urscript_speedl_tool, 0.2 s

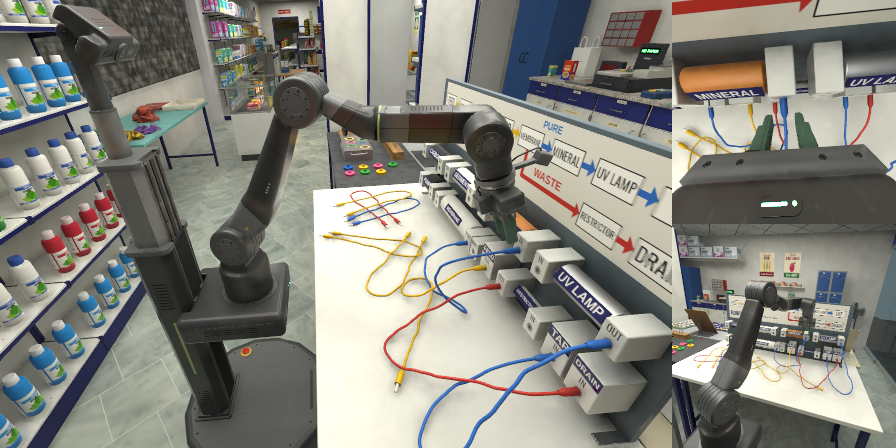R 344 381 585, 37 93 3, 7 0 -100, 30. Base. Camera 635, -2 51 86, 100 5 0

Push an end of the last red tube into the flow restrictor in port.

speedl(in_tool([-0.012, -0.023, 0.003, -0.01, 0.00, 0.04]), a=5)
rq_move(185)
set_base([0.000, 0.000, 0.00])
